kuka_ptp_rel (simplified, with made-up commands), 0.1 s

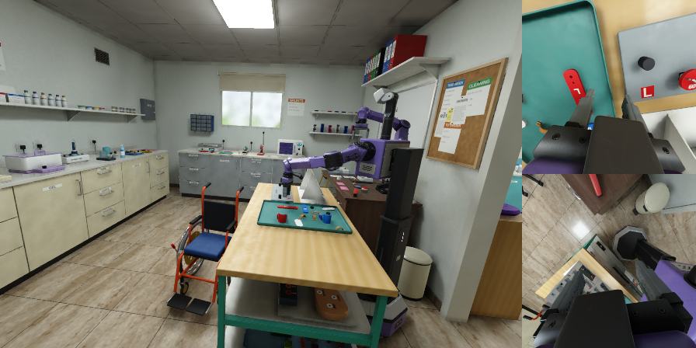R joints 155 52 64 112 90 129 -100, 361 -200 462, 0 0 -100, -94 -35 0, 94. L joints 113 104 52 102 -72 -91 57, 360 556 74, 1 0 -100, 49 -87 1, 52. Torso joints 824. Base. Camera -721 1503 523, 81 -55 -22, -55 -83 5

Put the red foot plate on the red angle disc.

L: PTP_REL {A1 -0.56, A2 1.69, A3 0.77, A4 -0.38, A5 -0.20, A6 -0.09, A7 2.27}
